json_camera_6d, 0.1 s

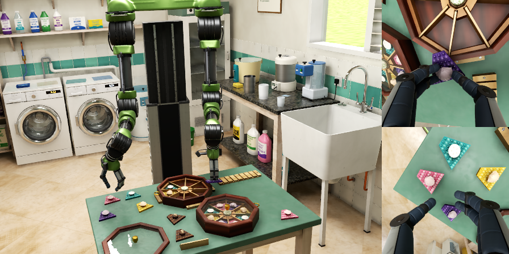R -358 273 1775, 4 94 33, 92 9 -38, 35, tips 0 -27 145, 12 25 147, -12 25 147. L 111 237 1854, 5 99 11, 0 -11 99, 21, tips 0 20 145, 12 -19 147, -12 -18 146. Base. Camera 1747, -4 -94 -33
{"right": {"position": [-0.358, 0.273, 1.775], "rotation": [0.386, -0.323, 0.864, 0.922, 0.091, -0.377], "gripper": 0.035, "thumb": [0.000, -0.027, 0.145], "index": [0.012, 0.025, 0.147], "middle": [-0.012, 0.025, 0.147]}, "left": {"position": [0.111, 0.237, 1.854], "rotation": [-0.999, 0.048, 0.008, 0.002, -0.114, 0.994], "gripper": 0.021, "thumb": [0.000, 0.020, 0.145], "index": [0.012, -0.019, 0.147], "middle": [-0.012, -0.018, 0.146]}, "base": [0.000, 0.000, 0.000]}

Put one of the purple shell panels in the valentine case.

{"right": {"position": [-0.358, 0.273, 1.775], "rotation": [0.386, -0.323, 0.864, 0.922, 0.090, -0.377], "gripper": 0.036, "thumb": [0.000, -0.027, 0.145], "index": [0.012, 0.026, 0.147], "middle": [-0.012, 0.026, 0.147]}, "left": {"position": [0.039, 0.231, 1.888], "rotation": [-0.912, 0.099, -0.399, -0.411, -0.177, 0.894], "gripper": 0.007, "thumb": [0.000, 0.014, 0.143], "index": [0.012, -0.014, 0.146], "middle": [-0.012, -0.014, 0.145]}, "base": [0.000, 0.000, 0.000]}
